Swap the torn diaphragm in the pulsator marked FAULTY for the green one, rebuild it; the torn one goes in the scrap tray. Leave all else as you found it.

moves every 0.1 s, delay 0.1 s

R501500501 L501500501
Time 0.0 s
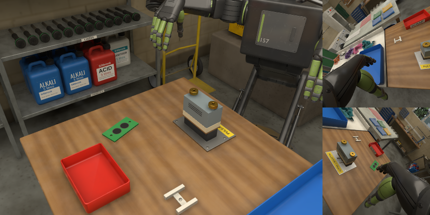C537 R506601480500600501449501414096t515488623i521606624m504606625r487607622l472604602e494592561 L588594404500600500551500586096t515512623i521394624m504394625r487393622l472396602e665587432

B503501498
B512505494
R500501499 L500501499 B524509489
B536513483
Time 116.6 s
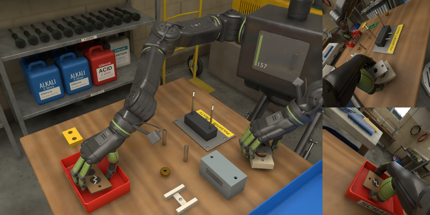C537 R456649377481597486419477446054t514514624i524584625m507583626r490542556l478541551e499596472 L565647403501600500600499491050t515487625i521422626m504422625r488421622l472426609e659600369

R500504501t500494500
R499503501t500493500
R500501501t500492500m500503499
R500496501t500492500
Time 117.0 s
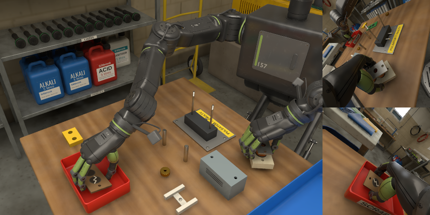C537 R456649377481597486419477446058t514512624i524585626m507584625r490542556l478541551e499596472 L565647403501600500600499491050t515487625i521422626m504422625r488421622l472426609e659600369

R500489501
R500480501t500498500m500500501r500500501l500499501
R500476502t501502501m500499501r500498503l501498503
R500480502i500499500r500499506l501498505
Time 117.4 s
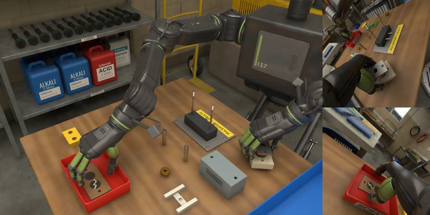C537 R455642377481597486419476446064t514506624i524585626m507586626r490541557l478540552e499592473 L565647402501600500600499491050t515487625i521422626m504422625r488421622l472426609e659600369

R500487501m500499500l500499503
R501493500r500500503l500500502
Rr500500502l500500502
Rr500500502
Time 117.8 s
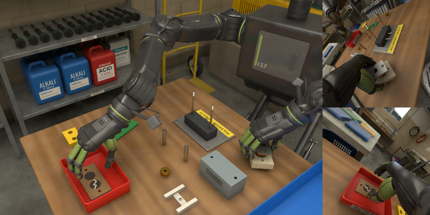C537 R455638377481597487419476446062t515508625i524585626m507586626r490540563l478539556e499591473 L565647402501600500600499491050t515487625i521422626m504422625r488421622l472426609e659600369

hold
Rr500500502l500500502
Rr500500502
hold
Rl501500501
hold
Rt500498500i499503500m499494498
Rt500492501i497510501m498478489
Rt500485500i494517500m499465472
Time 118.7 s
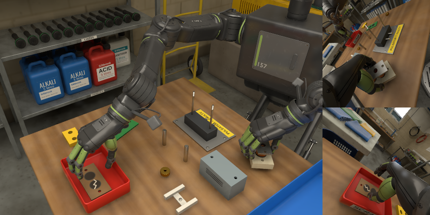C537 R455639377481597487419476446061t515507625i523586626m506582624r490541566l479539559e499591473 L565647402501600500600499491050t515487625i521422626m504422625r488421622l472426609e659600369

Rt500483498i493517498m500467457
Rt500488497i494510497m503480465
Rt500493498
Rm500498493
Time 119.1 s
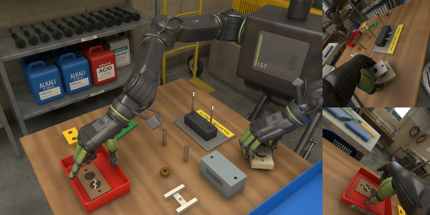C537 R455639377481597487419476446069t515490623i516604624m506544581r490541566l479539559e499591473 L565647402501600500600499491050t515487625i521422626m504422625r488421622l472426609e659600369

Rm500500495 Lt503470494i499517497
Rm500500496
hold
R500499504500502500500t500516502i500489501m500500499
